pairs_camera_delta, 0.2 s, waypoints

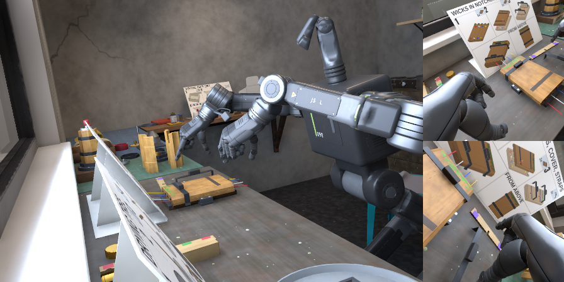R -66 47 1331, -1 88 48, -92 17 -34, 72, tips 15 -12 123, 15 105 124, 6 44 75, -10 40 67, -21 39 60. L 72 43 1013, 10 81 58, 99 -12 0, 35, tips 15 -12 124, 15 -82 126, 6 -43 74, -10 -40 66, -22 -39 59. Base. Camera 390, -12 -98 -18

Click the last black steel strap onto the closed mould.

R: position x=+1 y=+13 z=+5 rotation rx=+0.0 ry=-0.7 rz=-0.2 grip=-17 thumb thumb_x=+0 thumb_y=+13 thumb_z=+2 index index_x=+0 index_y=-10 index_z=+1 middle middle_x=+0 middle_y=+0 middle_z=+0 ring ring_x=+0 ring_y=+0 ring_z=+0 little little_x=+0 little_y=+0 little_z=+0 | L: grip=+1 thumb thumb_x=+0 thumb_y=+0 thumb_z=+0 index index_x=+0 index_y=+0 index_z=+0 middle middle_x=+0 middle_y=+0 middle_z=+0 ring ring_x=+0 ring_y=-1 ring_z=-1 little little_x=+0 little_y=+0 little_z=+0 | base forward=+0 left=+0 turn_left=+0.0
